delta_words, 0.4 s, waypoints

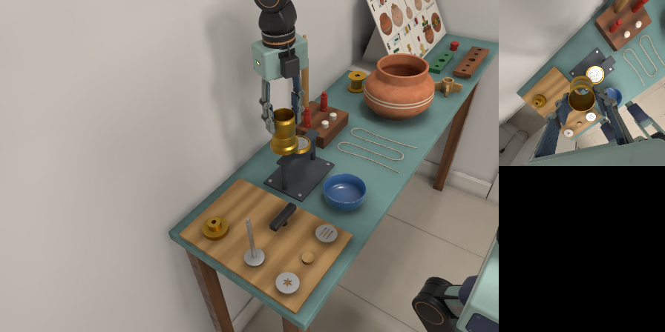R 21 513 706, 0 100 0, 91 0 42, 52. Base. Camera 724, -7 67 74, 99 11 0

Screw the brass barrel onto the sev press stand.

R right 34 down 8 away 35 ccw 12 close 7 B500500500
